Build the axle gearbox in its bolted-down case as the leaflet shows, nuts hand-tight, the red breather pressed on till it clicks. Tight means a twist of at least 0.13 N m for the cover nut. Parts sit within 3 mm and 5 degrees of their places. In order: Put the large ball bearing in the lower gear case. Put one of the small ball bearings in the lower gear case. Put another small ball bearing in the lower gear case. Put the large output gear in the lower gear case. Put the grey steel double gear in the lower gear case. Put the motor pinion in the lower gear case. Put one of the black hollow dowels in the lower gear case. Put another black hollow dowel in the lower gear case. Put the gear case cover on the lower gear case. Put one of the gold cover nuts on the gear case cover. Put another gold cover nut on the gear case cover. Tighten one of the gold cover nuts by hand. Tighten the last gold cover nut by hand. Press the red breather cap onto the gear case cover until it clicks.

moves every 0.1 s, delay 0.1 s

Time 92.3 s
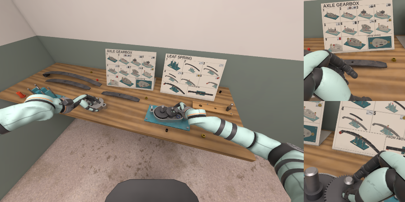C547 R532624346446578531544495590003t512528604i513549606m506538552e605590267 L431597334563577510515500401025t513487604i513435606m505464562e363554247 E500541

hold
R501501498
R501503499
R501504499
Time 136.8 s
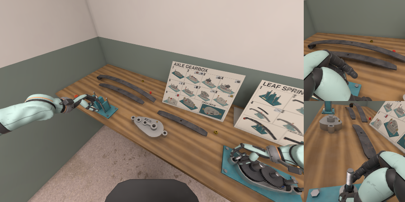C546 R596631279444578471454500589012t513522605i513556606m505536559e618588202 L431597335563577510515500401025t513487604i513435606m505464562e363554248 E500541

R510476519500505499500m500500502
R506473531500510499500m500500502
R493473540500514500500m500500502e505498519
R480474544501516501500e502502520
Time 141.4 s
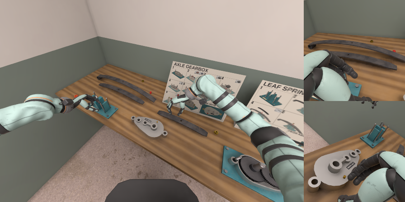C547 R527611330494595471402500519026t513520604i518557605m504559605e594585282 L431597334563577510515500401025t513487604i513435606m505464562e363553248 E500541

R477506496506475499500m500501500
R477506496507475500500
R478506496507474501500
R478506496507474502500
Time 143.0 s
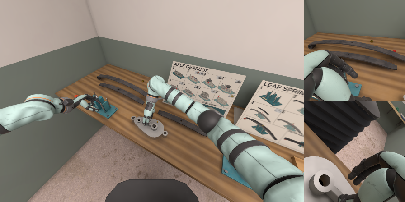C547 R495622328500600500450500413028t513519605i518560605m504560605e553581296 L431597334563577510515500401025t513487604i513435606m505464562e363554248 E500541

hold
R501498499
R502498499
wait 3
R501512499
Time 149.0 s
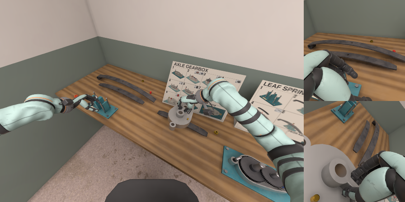C547 R542604330500600501428499569006t513532604i517550605m505550605e608587267 L431597334563577510515500401025t513487604i513435606m505464562e363553247 E500541

R524490501500523500500e511495490
R524490501500523499500
R523490501500523499500
R523490501500523500500
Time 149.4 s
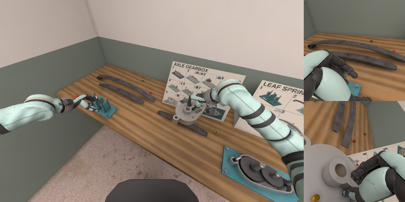C547 R553601331500600500457500590006t513532604i517550605m505550605e613584263 L431597334563577510515500401025t513487604i513435606m505464562e363554247 E500541

R524490501500524500500
R524490501500524500500
R523489501500523500500e506491498
R522490501500521500500
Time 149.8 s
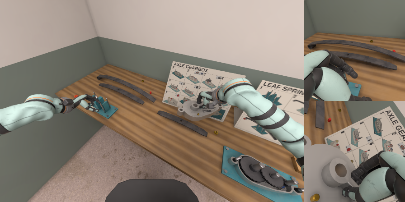C546 R563598332500600500492500600006t513532604i517550605m505550605e617579260 L431597334563577510515500401025t513487604i513435606m505464562e363554247 E500541

R513493500500513499500
R504495499
hold
hold
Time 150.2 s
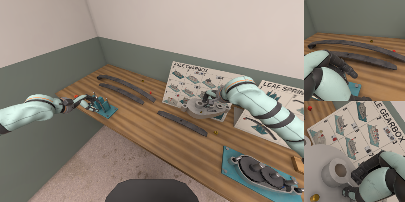C546 R567597332500600500503500600006t513532604i517550605m505550605e618577260 L431598334563577510515500401025t513487604i513435606m505464562e363554247 E500541

hold
hold
hold
R499497498
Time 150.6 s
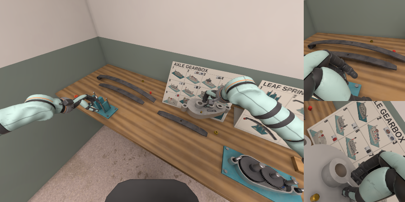C546 R567597332500600500503500600006t513532604i517550605m505550605e617577260 L431598334563577510515500401025t513487604i513435606m505464562e363554247 E500541

hold
hold
Rt504532481m499485492
hold
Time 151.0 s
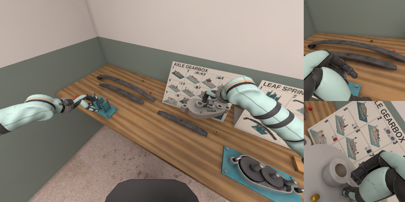C546 R566597332500600500503500600006t513532604i517550605m504550605e617578260 L431598334563577510515500401025t513487604i513435606m505464562e363554247 E500541

Ri499477488m500486493 B499498498
Rt504533481m503489495 B495491491
R501496498m504492496 B490482482
Rt502533481i498478489m503491496 B485473473
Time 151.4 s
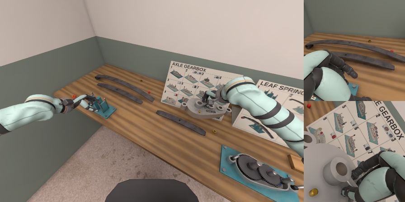C547 R567597331501600500503500600006t514531604i519550605m502549606e620577259 L431598334564576510515500401025t513487604i513435606m505464562e365553246 E500541

Rm502488494 B480465465
Ri497479489m501486492 B475457458
B471452452
B469448448
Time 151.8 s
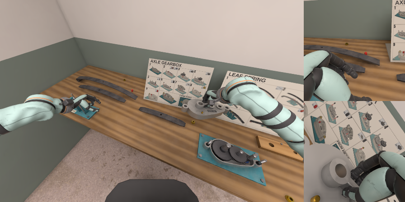C547 R567597331500600500503500600006t513531604i519549605m502550606e618577259 L431597334563577510515500401025t513487604i513435606m505464562e363553247 E500541

B467445445
B467444444
B467444444
B468446446
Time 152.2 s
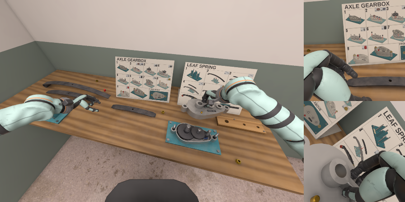C547 R566597332500600500503500600006t513531604i520549605m502550605e617577260 L431597334563577510515500401025t513487604i513435606m505464562e362553247 E500541

B470450450
B473455455
B478462462
B483470470
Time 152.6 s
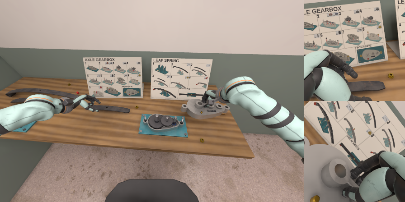C546 R566597332500600500503500600006t513531604i520549605m502550605e616577261 L430597335563577510515500401025t513487604i513435606m505464562e361554248 E500541

B488478478
B493487487
hold
hold
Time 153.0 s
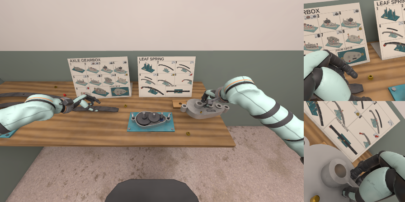C546 R566597332500600500503500600006t513531604i520549605m502550605e616578262 L430597335563577510515500401025t513487604i513435606m505464562e361554248 E500541

hold
hold
hold
hold
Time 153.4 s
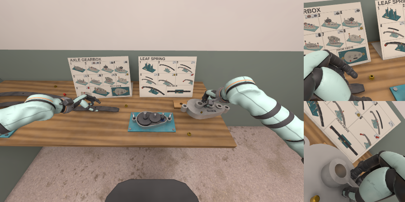C547 R567597332501600500503500600006t513531604i520549605m502550605e618577260 L431598334563577510515500401025t513487604i513435606m505464562e363554247 E500541

hold
hold
hold
R483498500
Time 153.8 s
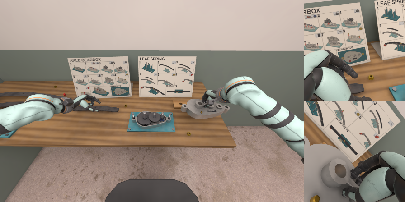C547 R566597332500600500503500600006t513531604i520549605m502550605e617577260 L431598334563577510515500401025t513487604i513435606m505464562e363554247 E500541

R468499501
R461499501
R459499501
R458500502500499500500e471509527
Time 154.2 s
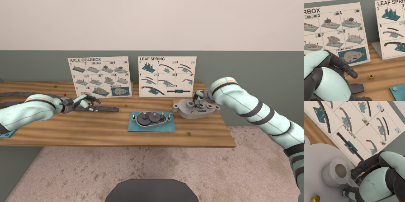C547 R551598333501600500503500600006t513531604i520549605m502550605e609579271 L431598334563577510515500401025t513487604i513435606m505464562e363554247 E500541

R458500502
R459500501
R459500501
R459500501
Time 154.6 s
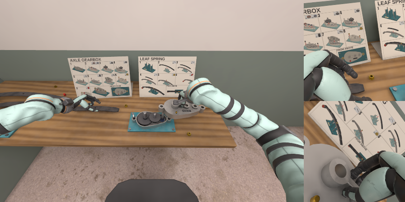C547 R532600335501600500502500600006t513531604i520549605m502550605e596582283 L431598334563577510515500401025t513487604i513435606m505464562e363554247 E500541

R459500501501499501500
R460500502t503533482i497478489
R460501502
R460502501
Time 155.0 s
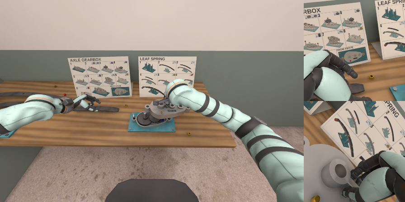C547 R514602337501600500502500600006t513531604i518549605m502549605e581582291 L431598334563577510515500401025t513487604i513435606m505464562e363554247 E500541

R461502501500499501500e463504509
R464504501e466505506
R469505500e472502504
R483501500
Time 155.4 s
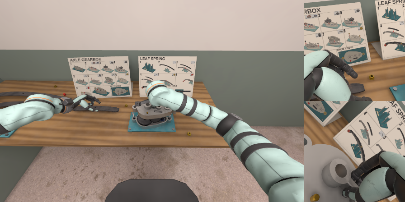C547 R498605339501600500501500600006t513531604i517549605m502549605e566583294 L431597334563577510515500401025t513487604i513435606m505464562e363553247 E500541

R496498499
hold
hold
hold
